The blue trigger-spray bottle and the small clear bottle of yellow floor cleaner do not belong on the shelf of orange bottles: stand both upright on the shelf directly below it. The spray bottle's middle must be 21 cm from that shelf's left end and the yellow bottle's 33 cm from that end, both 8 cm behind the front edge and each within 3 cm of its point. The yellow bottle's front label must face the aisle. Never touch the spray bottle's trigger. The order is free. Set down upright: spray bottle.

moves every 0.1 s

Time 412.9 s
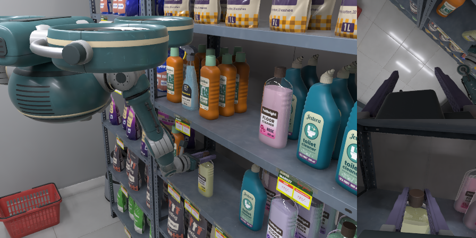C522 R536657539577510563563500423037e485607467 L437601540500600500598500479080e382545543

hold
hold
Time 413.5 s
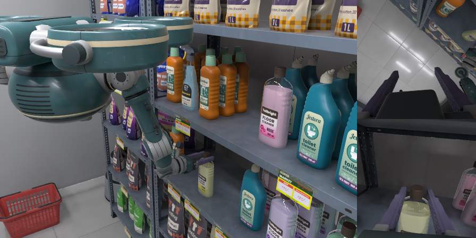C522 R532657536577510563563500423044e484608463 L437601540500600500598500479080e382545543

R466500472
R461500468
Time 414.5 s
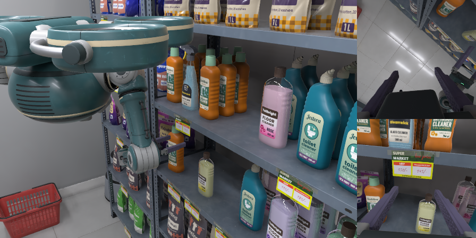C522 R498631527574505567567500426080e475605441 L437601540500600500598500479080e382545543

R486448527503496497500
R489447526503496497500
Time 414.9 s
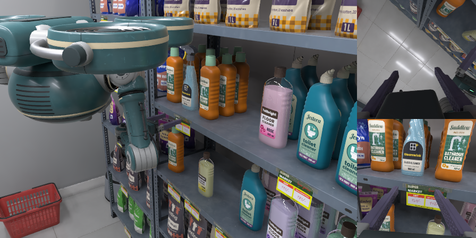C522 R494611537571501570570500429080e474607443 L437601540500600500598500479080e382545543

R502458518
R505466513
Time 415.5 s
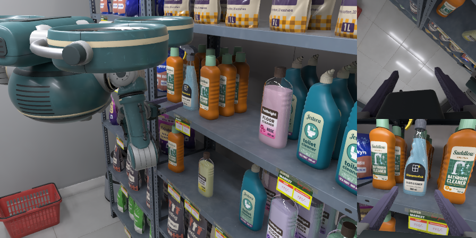C522 R496598542571500571571500429080e473608449 L437601540500600500598500479080e382545543

hold
hold
R500498500e504498500 L500498500
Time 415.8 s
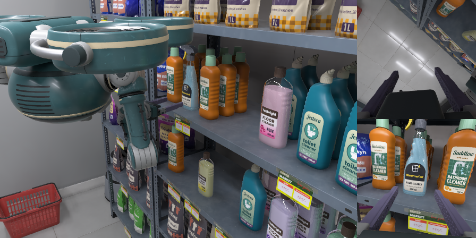C522 R496598542571500571571500429080e473608449 L437601540500600500598500479080e382545543

R500493500e504492501 L500493500e500493500
R500485500e502484500 L500485500e500485500
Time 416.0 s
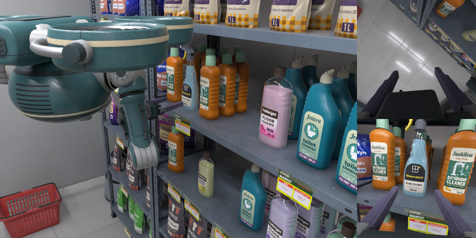C522 R496597542571500571571500429080e474607449 L437600540500600500598500479080e382544543

R499478500e500478500 L500478500e500478500
R500472500e500476500 L500472500e500474500
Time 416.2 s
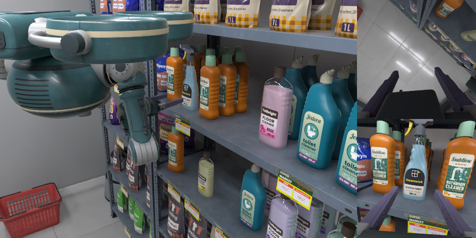C522 R496594542571500571571500429080e474603449 L437597540500600500598500479080e382540543

R500471500e500477501 L500471500e500473500
R500474500e500478500 L500474500e500476500
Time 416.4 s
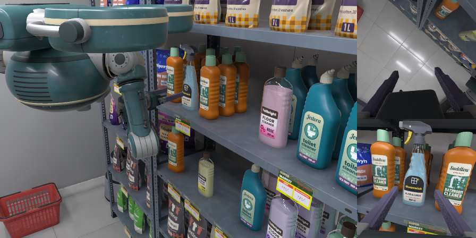C522 R496586542571500571571500429080e474598449 L437590540500600500598500479080e382534543

R500477500e500478500 L500477500e500477500
R500477500e500478499 L500478500e500478500
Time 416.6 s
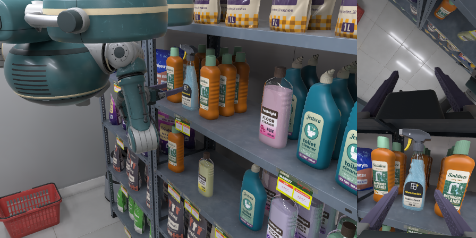C522 R496582542571500571571500429080e474594450 L437585540500600500598500479080e382530543

R500478500e500477499 L500478500e500477500
R500478500e500477499 L500478500e500478500
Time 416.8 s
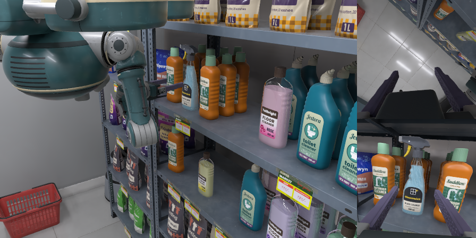C522 R496577542571500571571500429080e474589450 L437580540500600500598500479080e382525543

R500479500e500477499 L500479500e500478500
R500483500e501477498 L500483500e500480500
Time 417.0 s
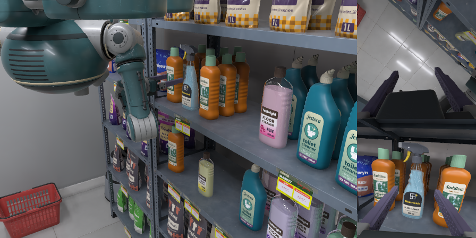C522 R496572542571500571571500429080e474585449 L437576540500600500598500479080e382521543

R500492500e501485498 L500492500
hold
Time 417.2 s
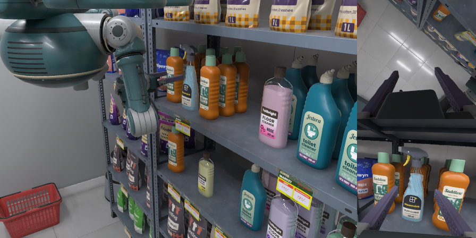C522 R496570542571500571571500429080e474581449 L437574540500600500598500479080e382518543

hold
hold
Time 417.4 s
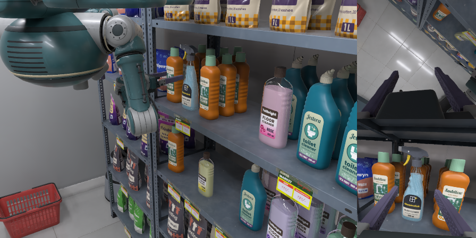C522 R496571542571500571571500429080e474581449 L437574540500600500598500479080e382518543

hold
hold
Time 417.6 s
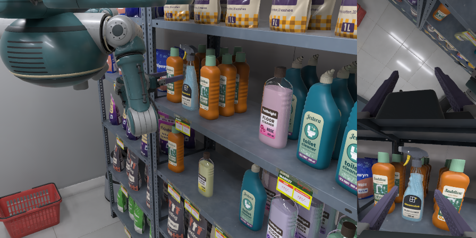C522 R496570542571500571571500429080e474581449 L437574540500600500598500479080e382518543

R508499508
R516499516
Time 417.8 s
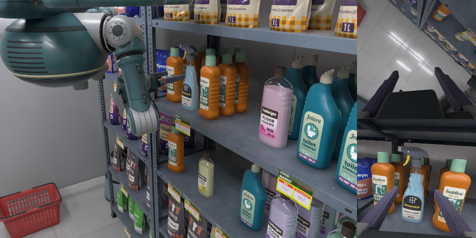C522 R498570544571500571571500429080e475581450 L437574540500600500598500479080e382518543

R524499524
R527500527500499500500
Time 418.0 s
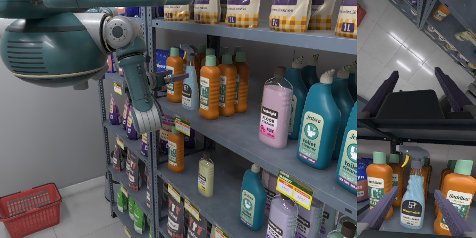C522 R503570549571500571571500429080e477581454 L437574540500600500598500479080e382518543

R529500529
R530500530
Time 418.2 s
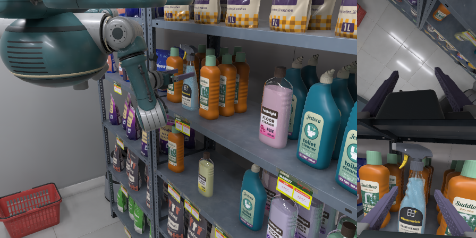C522 R509570555570500571571500430080e480581458 L437574540500600500598500479080e382518543

R526500527
R522500523
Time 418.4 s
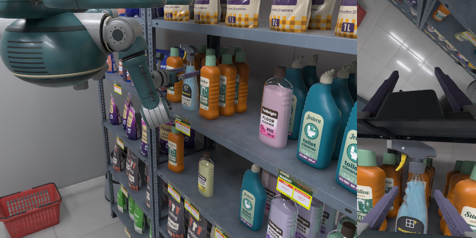C522 R514570560570500571571500430080e483581463 L437574540500600500598500479080e382518543

R517500516
R512500512
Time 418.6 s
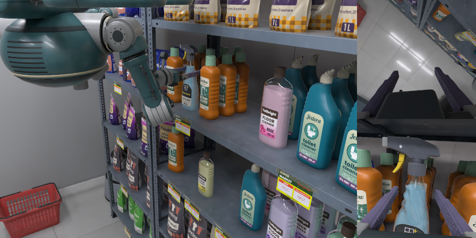C522 R517570564570500571571500430080e484580466 L437574540500600500598500479080e382518543

R507500507
hold
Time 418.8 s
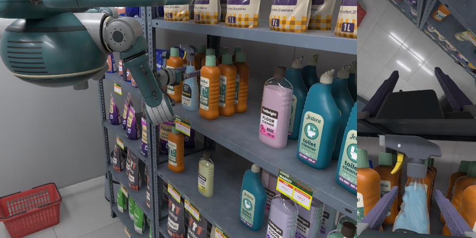C522 R519570565570500571571500430080e485580468 L437574540500600500598500479080e382518543

hold
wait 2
R500500500500500500460
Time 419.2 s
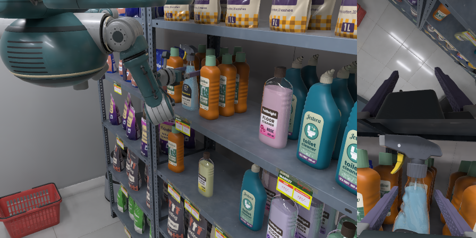C522 R519570565570500571571500430080e485580468 L437574540500600500598500479080e382518543

R500500500500500500460
R500500500500500500460
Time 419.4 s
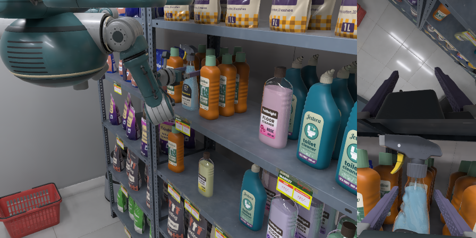C522 R519570565570500571571500430074e485580468 L437574540500600500598500479080e382518543

R500500500500500500460
R500500500500500500460
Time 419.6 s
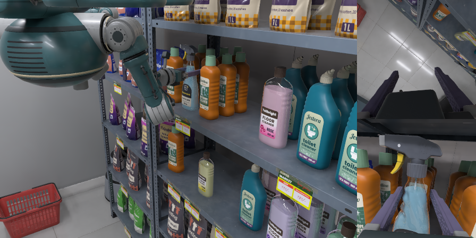C522 R519570565570500571571500430056e485580468 L437574540500600500598500479080e382518543

R500500500500500500460
R500500499500500500460
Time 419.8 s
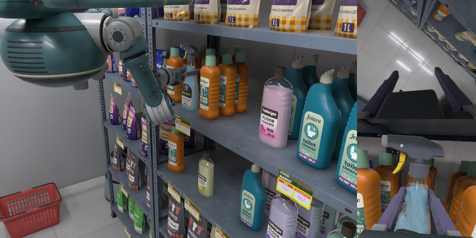C522 R518570565570500571571500430047e485580468 L437574540500600500598500479080e382518543

R500501499500500500490
R500500499500500500490
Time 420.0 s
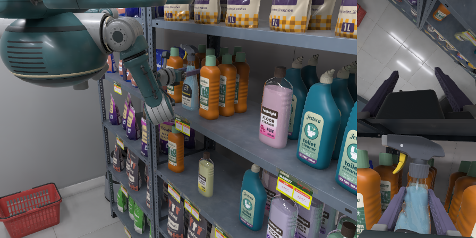C522 R518570565570500572572500430047e485580468 L437574540500600500598500479080e382518543

R500497500500500500490
R500494500
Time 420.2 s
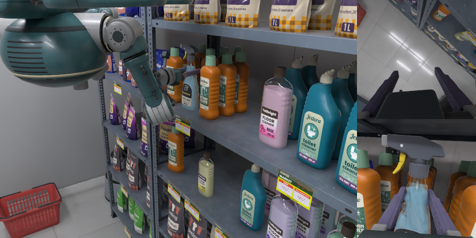C522 R518570565570500571571500430047e485580468 L437574540500600500598500479080e382518543

R500490500
R500489500
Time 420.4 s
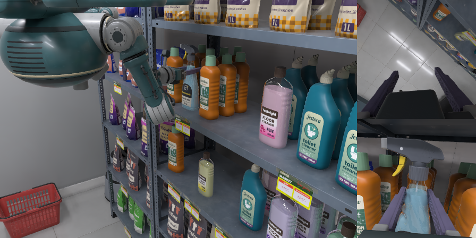C522 R518568565570500571571500430045e486580468 L437574540500600500598500479080e382518543

R500492501501500500490
R501497501500500500490
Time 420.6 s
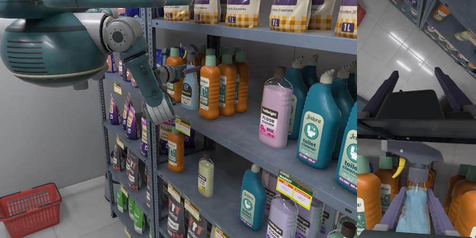C522 R518567565570500571571500430044e486579468 L437574540500600500598500479080e382518543

R500498501500500500490
R500497500500500500490
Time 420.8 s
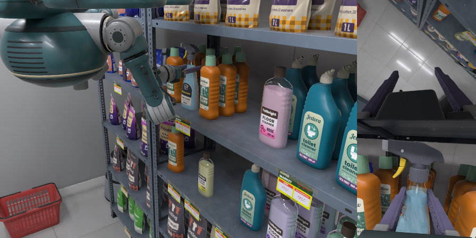C522 R518567565570501571571500430044e486579469 L437574540500600500598500479080e382518543

R500497500
hold
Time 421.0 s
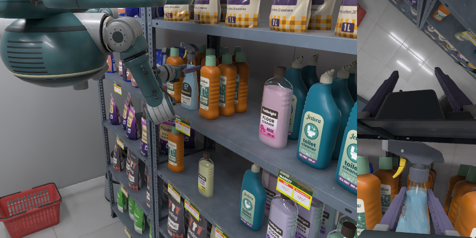C522 R518567565570501571571500430044e486579469 L437574540500600500598500479080e382518543

R500498500
R500495500
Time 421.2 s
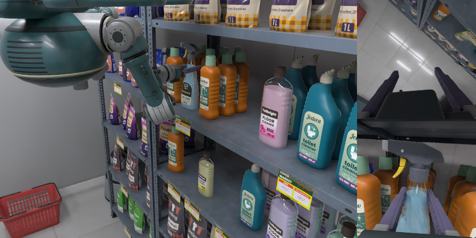C522 R518567565570501571571500430044e486579469 L437574540500600500598500479080e382518543

R500493500
R501492501
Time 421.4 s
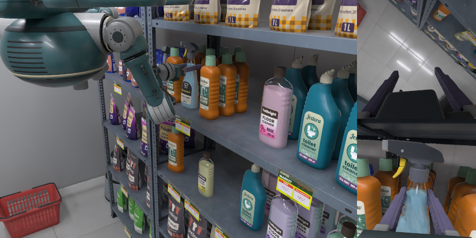C522 R518565565570501571571500430044e486579469 L437574540500600500598500479080e382518543

R501494501
hold
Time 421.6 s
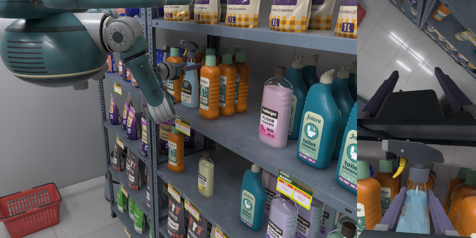C522 R518564565570501571571500430044e486579469 L437574540500600500598500479080e382518543

R500498500
hold
hold
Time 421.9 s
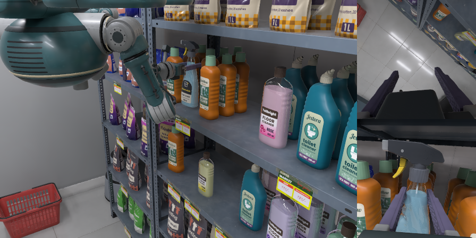C522 R518564565570501571571500430044e487579469 L437574540500600500598500479080e382518543

R495499494
R489499488
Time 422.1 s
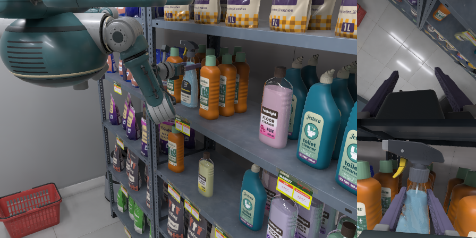C522 R517564563570501571571500430044e486579469 L437574540500600500598500479080e382518543

R483500483
R481499481
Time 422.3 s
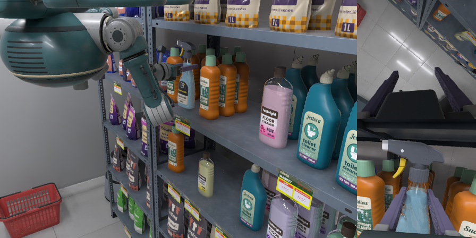C522 R514564560570501571571500430044e485580466 L437574540500600500598500479080e382518543

R478499478
R475499475
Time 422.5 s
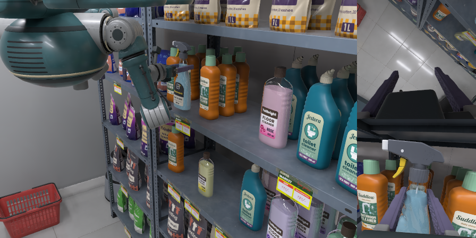C522 R509564555570501572572500430044e483581462 L437574540500600500598500479080e382518543

R473499473
R472500471
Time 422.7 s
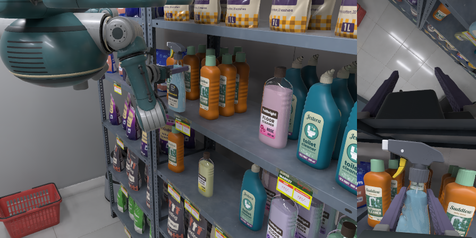C522 R505564551570501571571500430044e480581458 L437574540500600500598500479080e382518543

R474499473
R475500475
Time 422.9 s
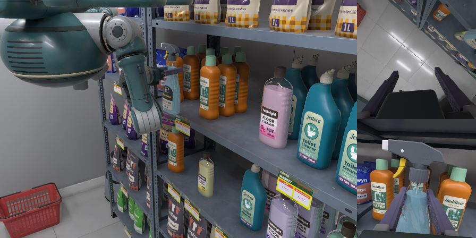C522 R498564544570501571571500430044e477581453 L437574540500600500598500479080e382518543

R479499479
R482499482
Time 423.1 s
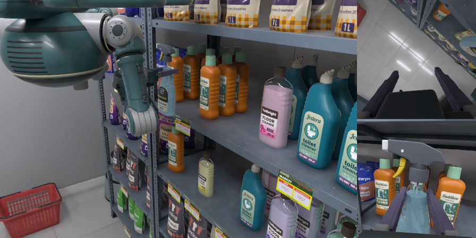C522 R494565540570501571571500430044e474581449 L437574540500600500598500479080e382518543

R490499490
hold
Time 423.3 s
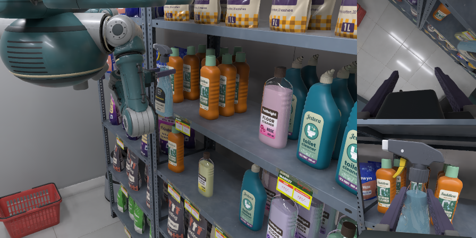C522 R492565538570501571571500430044e473580447 L437574540500600500598500479080e382518543

R500499500
hold
hold
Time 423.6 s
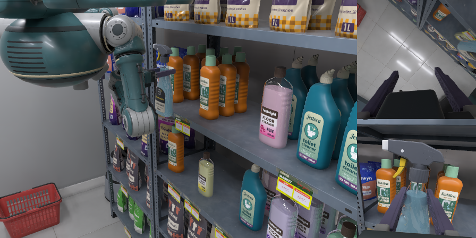C522 R492564538570500571571500430043e473580447 L437574540500600500598500479080e382518543

R500501500 L500501500
R500505500e501506501 L500506500e500506500
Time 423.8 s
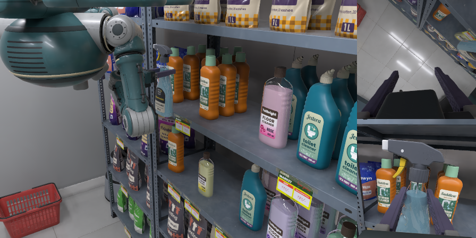C522 R492565538570500571571500430043e473580447 L437574540500600500598500479080e382518543

R500512500e501514501 L500513500e500513500
R500518500e500521501 L500520500e500520500
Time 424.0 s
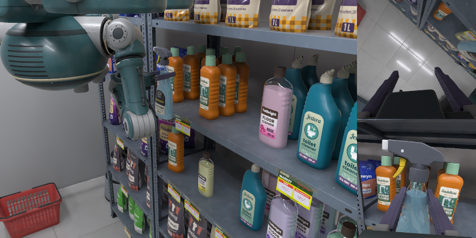C522 R492567538570501571571500430043e473583447 L437577540500600500598500479080e382520543

R500524500e500522500 L500524500e500524500
R500527500e501522499 L500528500e500526500
